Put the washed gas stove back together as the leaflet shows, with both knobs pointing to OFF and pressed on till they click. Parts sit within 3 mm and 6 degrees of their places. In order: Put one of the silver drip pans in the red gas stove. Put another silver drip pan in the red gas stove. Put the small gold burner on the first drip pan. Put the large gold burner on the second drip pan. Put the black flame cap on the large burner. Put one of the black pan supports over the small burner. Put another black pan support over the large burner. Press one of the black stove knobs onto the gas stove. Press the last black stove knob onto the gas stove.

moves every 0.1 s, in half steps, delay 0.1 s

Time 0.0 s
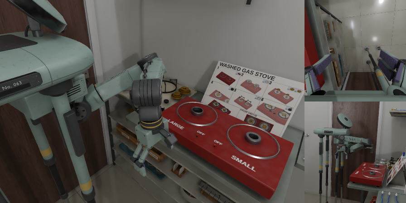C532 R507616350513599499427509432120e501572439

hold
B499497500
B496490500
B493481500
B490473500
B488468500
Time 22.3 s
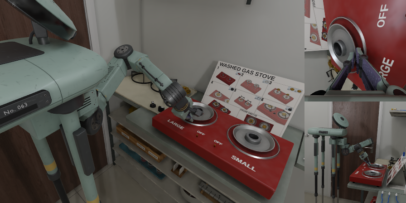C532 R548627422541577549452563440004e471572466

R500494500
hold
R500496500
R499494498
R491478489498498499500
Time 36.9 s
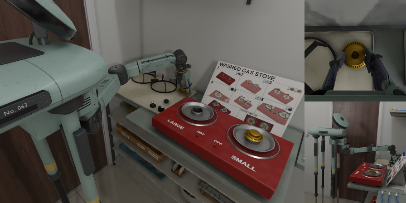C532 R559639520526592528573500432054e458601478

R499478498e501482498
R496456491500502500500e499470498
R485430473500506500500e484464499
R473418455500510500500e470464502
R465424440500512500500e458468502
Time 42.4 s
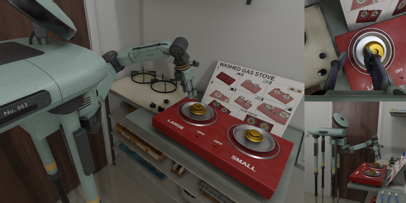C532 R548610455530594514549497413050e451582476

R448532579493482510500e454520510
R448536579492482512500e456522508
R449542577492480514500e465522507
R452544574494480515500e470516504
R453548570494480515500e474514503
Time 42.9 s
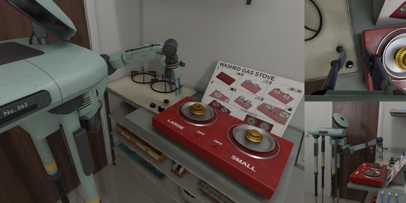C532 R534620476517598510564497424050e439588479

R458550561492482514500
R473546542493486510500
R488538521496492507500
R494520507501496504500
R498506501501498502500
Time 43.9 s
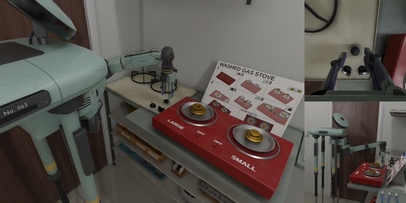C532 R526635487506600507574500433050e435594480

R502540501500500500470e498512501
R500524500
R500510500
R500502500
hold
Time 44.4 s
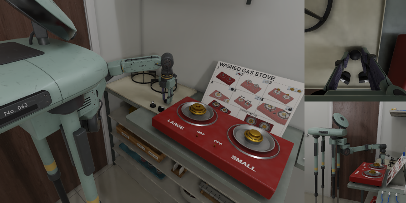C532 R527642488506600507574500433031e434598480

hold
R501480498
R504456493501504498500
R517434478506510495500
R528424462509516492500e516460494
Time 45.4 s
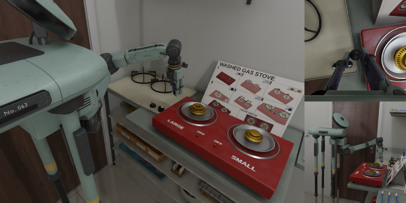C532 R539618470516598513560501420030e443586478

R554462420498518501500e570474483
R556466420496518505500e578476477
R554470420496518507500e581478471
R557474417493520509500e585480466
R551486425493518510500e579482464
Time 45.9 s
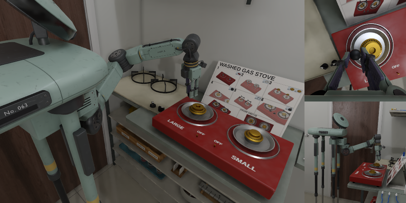C532 R554608448514599507545500411030e463579472

R536504446495514509500e557498475
R519518470498508506500e532508489
R508516488499504502500
hold
hold
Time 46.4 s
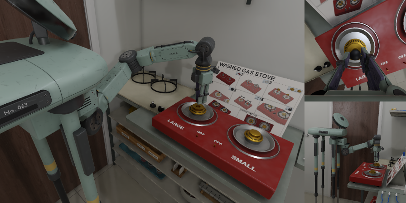C532 R561609437508600504536501407030e476578466

hold
R498512499499500496500
R496524499502500492500
R496528501502500492500
R496526499
R498522499501500498500
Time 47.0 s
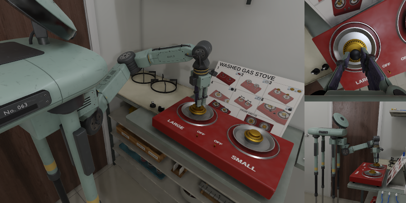C532 R560614437512599505536500407030e474581469

R498520499
R498512499
hold
hold
R498500499
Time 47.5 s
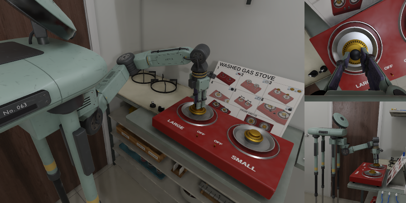C532 R560616437514599505536500407030e473583470

R498486499e499486496
R498474499
R498468499
R501482498
R502494501
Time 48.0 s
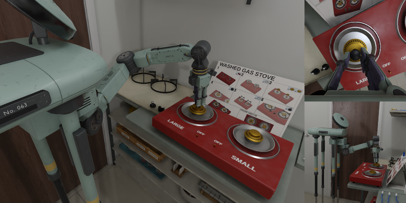C532 R560612437513599505536500407030e473580469

hold
hold
R500514500
R498528499
R499532502
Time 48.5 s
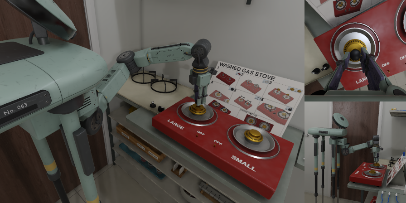C532 R560612437513599505536500407030e473580469

R500524500
R498518499
hold
hold
R498498499e499492498
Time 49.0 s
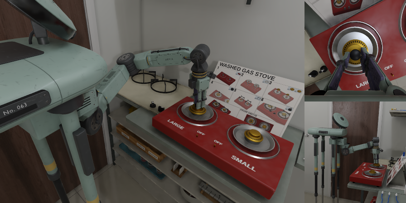C532 R560616438514599505536500407030e473583470

R498484499e499486496
R498472499e502482492
R496468499
R498482499
R502494501
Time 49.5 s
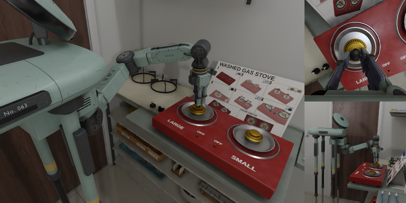C532 R560611437513599505536500407030e473580469

hold
hold
R501514498
R501528498
R500532500
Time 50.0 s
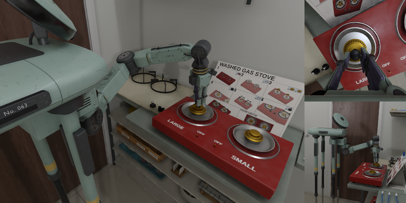C532 R560613437513599505536500407030e473580469

R500526500
R498518499
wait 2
R498498499
R498484499
R498472499e502480492
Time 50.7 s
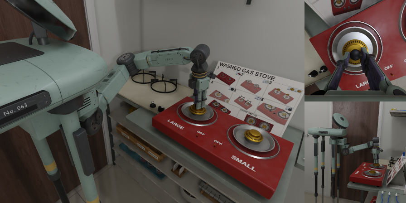C532 R560616437514599505536500407030e473582470

R498470499
R500480500
hold
R500500500502500501500
hold
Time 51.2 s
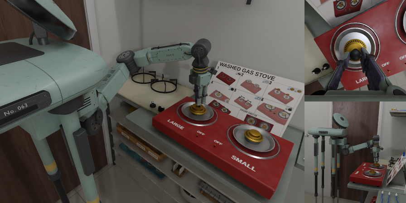C532 R560611437513599505536500407030e473579468

hold
R502504501499500504500
R504508501496500507500
R504514501498500508500
R502518501498500506500
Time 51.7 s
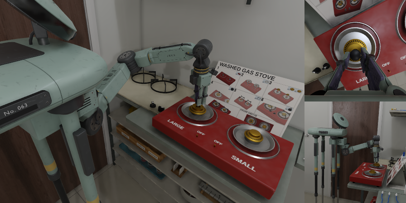C532 R560612437510599504536500407030e475579468

R501520498
R500518500
R500512500
hold
hold
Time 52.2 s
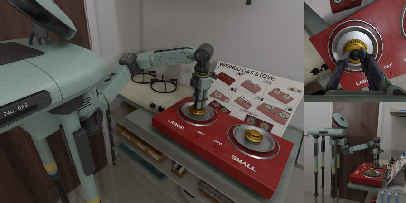C532 R561616437508600504536501407030e476582468

R500504500500500500516
hold
hold
R499496502
R496478505500496500500
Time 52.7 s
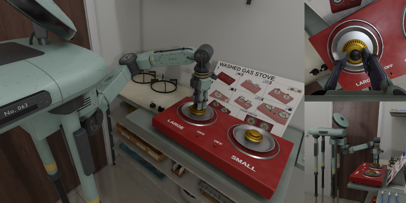C532 R561617437508600504536501407045e476582468

R492462514502492499484e488474497
R477458537507482498500e470468502
R464464558509472496500e454472510
R456476573509468496500e444480515
R454488574510468495500e444486515
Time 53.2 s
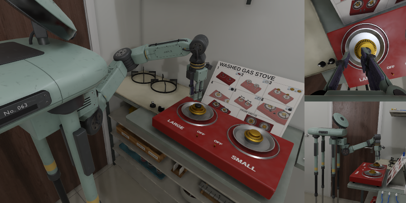C532 R555608447509599510551504414030e470576469

R455496578512466495500e442492514
R456502581512466495500e442494513
R459510584512466495500e447498512
R461514585512466495500e452500509
R465514584510466495500e460502507
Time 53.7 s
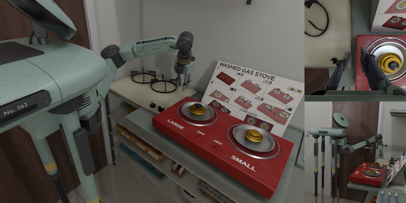C532 R543608469509597523575509435030e454574473

R469516587510466495500e465504507
R471520585510466493500e467508507
R473522586510466493500e471508506
R473524588510466495500e476510505
R475524588510466495500e482512505
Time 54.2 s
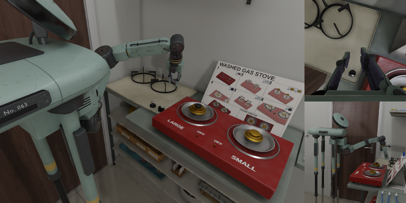C532 R535613493505594534593508463030e444576475

R474526590509466492500e484514506
R477524587509466492500e488514505
R477526587509466492500e494514505
R480526584509468492500
R484520564508476494500
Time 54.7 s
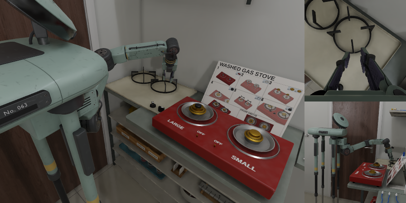C532 R528620517499591542600503495030e441580476

R490512543506484495500
R496506522503492497500
hold
hold
hold
hold
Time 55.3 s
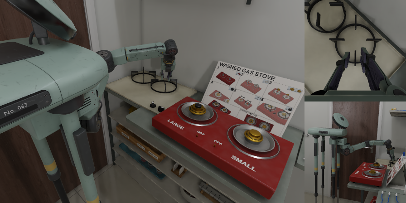C532 R526623525497590544600500506030e441582477

R502516501
R502532501
R502542501
R500540500
R500536500e495512503
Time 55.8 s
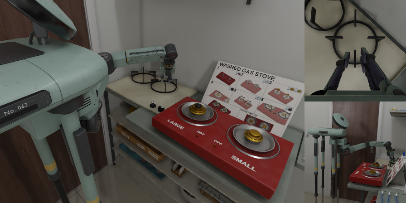C532 R527630525497590544600500506030e441585478

R500530500500500500470
R500520500
hold
hold
R500500500
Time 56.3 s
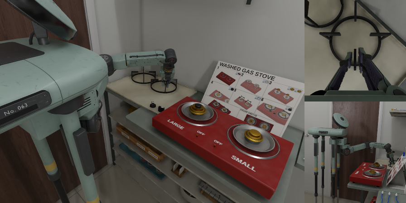C532 R526635525497589545600500506013e440588478

hold
hold
hold
hold
R498480493500502500500
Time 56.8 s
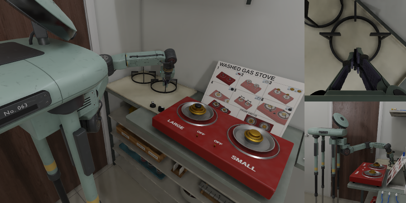C532 R526635525497589545600500505006e440588478

R495458482498506499500
R487438457498514501500
R481430434495522503500e468458489
R477434421493524504500
R474438411493526504500
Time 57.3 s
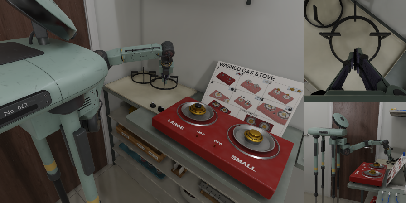C532 R523622514502591541600501493005e435582477

R472446409495526503500
R473448407495528503500e462476487
R476450404493528502500e468476487
R478452402493526502500e474480488
R487456401495526503500e488482490
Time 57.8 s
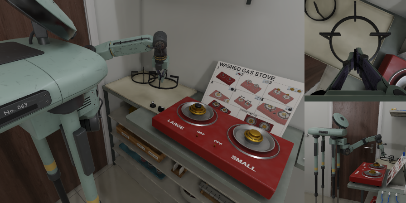C532 R516608489510593534595502468005e424576474

R498460399496528501500e502482492
R513464398496528501500e518482495
R523466398498528501500e534480497
R536472402498528499500e547478497
R549476404496528499500e557478496
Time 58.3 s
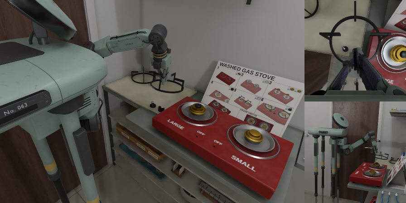C532 R518598462516595528583502445005e426571472

R559480405496528499500e571480493
R567484411499528498500e576482491
R571488419499526496500e578486489
R575492422499526496500e579488487
R582494426499528496500e582490482
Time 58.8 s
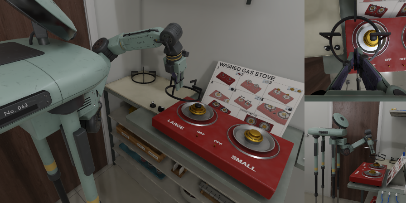C532 R535594438524595521567500425005e445565470

R585496429500528494500e592510485
R584498433500528494500e598526485
R586500433502528494500
R586500431502528494500
R584500433502526492500e573504465
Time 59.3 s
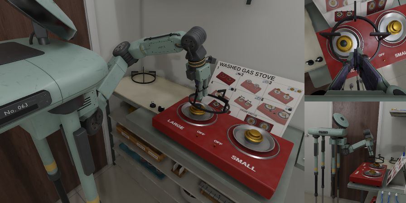C532 R559594419531594513545498411005e471568464

R586504433502526492500e570504460
R585508437502526492500e576522461
R585514437503528490500e579540463
R583522436503526490500e570536460
R578536439503526490500e557530462
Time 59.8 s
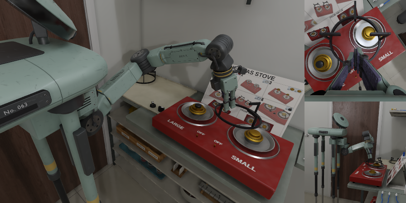C532 R582597401538592506520498402005e492572453

R569548449505524491500e544530471
R544550469505520491500e524530490
R520542487502514494500e507526506
R504524499499506496500
hold
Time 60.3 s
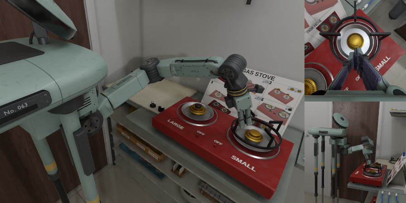C532 R594608391544590501502500400005e503580447

hold
R500498500
R500500500
R500512500
R500524500501502498500
R500530500
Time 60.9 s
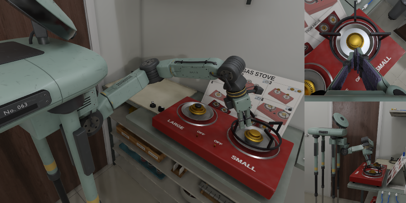C532 R594610391544590501502500400005e502581448

R498526499
R498522499
R498520499
R500510500
hold
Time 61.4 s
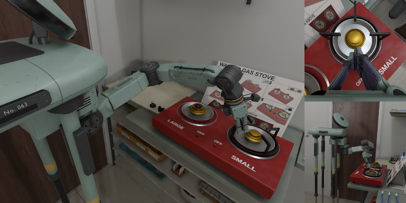C532 R594617391545589501501500400005e502585450

hold
R500500500500500500520
hold
hold
R500496500
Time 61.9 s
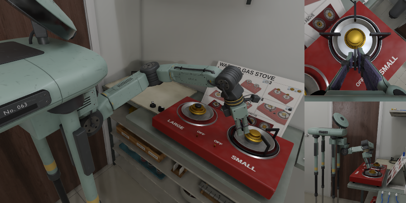C532 R594617391545590501501500400015e502586449

R499476502
R496450505500498500504e496472493
R487428517499492502500e488454492
R478416533499486504500
R464422554498480506500
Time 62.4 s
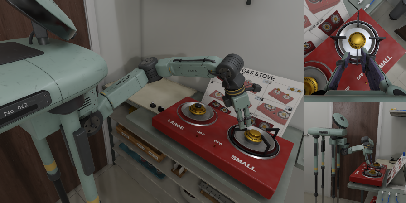C532 R592605393544590502505500400031e501580448

R452434572496476507500
R448452581496476507500
R444464588498476506500e446480536
R440476591498474506500e439482539
R439484591498474506500e439490539
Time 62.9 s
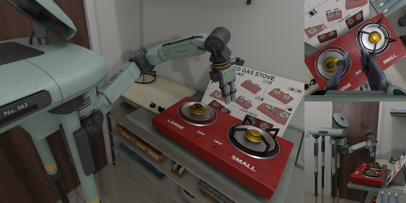C532 R579590414538592509527498404031e490572455

R439494591498476506500e439498539
R438498592498476506500e437502538
R437500594498474506500e436504534
R440502593500474506500e437504530
R440506593501476504500e438506528
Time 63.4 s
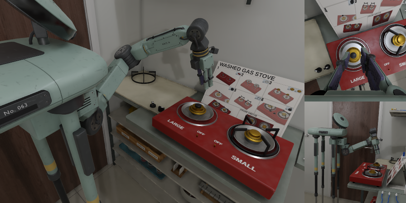C532 R562589440531594515549498413031e472572466

R440508593501476504500e436508525
R440510593501474504500e438510522
R440510591501474502500e441510518
R440514593501474502500e439512518
R439516595501474502500e440510514
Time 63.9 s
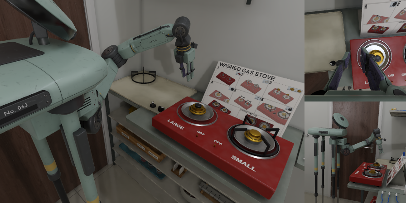C532 R545591465524594522568500427031e455574473

R442518594501476502500e445512511
R442520594503476503500e447514510
R442522592504474501500e448510506
R444524592504474501500e438492497
R445526590504476501500e443490494
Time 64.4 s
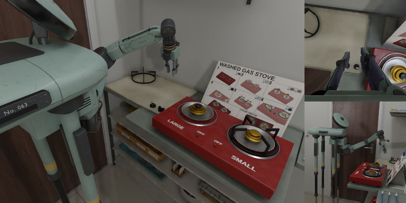C532 R529597491517594529584502445031e439578476

R444528592504474499500e451504498
R445532590504474499500e460514501
R445534590504476499500e466518503
R447534589506476500500e470518502
R447534591506476500500e474522503
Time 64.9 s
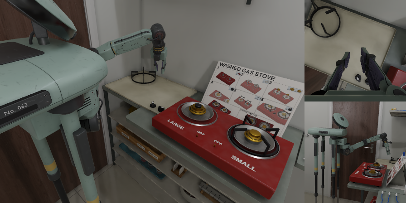C532 R514605516510593535594503467031e426579475

R447536591507476498500e477518502
R447536591507476498500
R447534591507476498500
R447534589507476496500
R445536590507476496500
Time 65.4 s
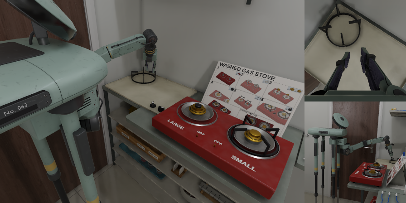C532 R499615541502591541599502489031e421585476

R448532585507476496500e497516503
R462526568507482498500e501508502
R477516545506488500500
R490508522504494499500
hold
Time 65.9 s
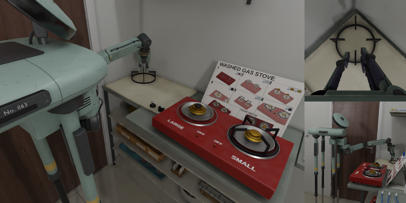C532 R489622559497589545600500506031e421589477

hold
hold
R500500500
hold
R500508500
R502524499
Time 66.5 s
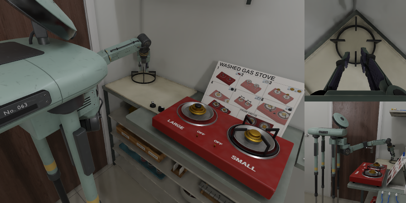C532 R489622559497589546600500506031e421590477

R502538499
R502544499500502500500
R502542501
R500536500
R500526500500500500470
